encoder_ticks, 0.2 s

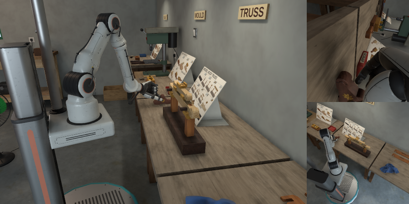R joints -35 36 127 27 -58 -60, 626 305 49, 84 -23 -50, 26 96 0, 26, tips 22 33 177, 22 99 178, 9 62 105, -14 57 93, -30 55 84. Torso joints 505. Base. Camera -18 -1046 592, 37 86 -36, 91 -41 -2
1645,2453,3491,2358,1392,1371,26,22,33,177,22,99,178,9,62,105,-14,57,93,-30,55,84,505,0,0,2048

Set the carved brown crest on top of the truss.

1660,2479,3472,2338,1383,1383,22,22,36,176,22,95,178,9,62,104,-14,57,93,-30,56,83,505,0,0,2048
